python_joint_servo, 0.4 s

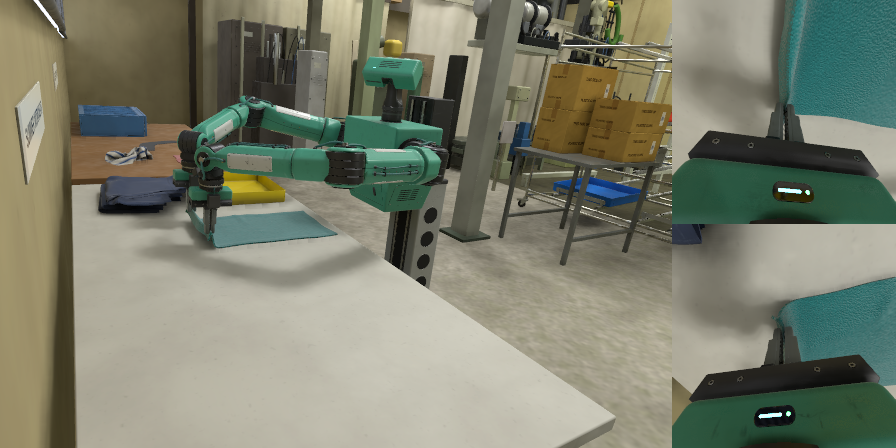R joints 103 18 -113 69 -72 74 -43, 728 -105 57, 4 4 -100, -100 1 -4, 4. L joints 95 20 -98 69 96 -83 -42, 724 97 55, 3 -3 -100, -100 1 -3, 4. Torso joints 521. Base. Camera 1039 1312 513, -49 -81 -32, -87 49 9
right.servo_j([1.800, 0.322, -1.970, 1.201, -1.254, 1.297, -0.759])
right.gripper.move(0.004)
left.servo_j([1.655, 0.344, -1.707, 1.199, 1.677, -1.454, -0.739])
left.gripper.move(0.004)
torso.move(0.521)
base.move(0.000, 0.000, 0.000)

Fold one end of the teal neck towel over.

right.servo_j([1.871, 0.384, -1.970, 1.369, -1.288, 1.278, -0.655])
right.gripper.move(0.003)
left.servo_j([1.698, 0.416, -1.689, 1.373, 1.650, -1.450, -0.636])
left.gripper.move(0.000)
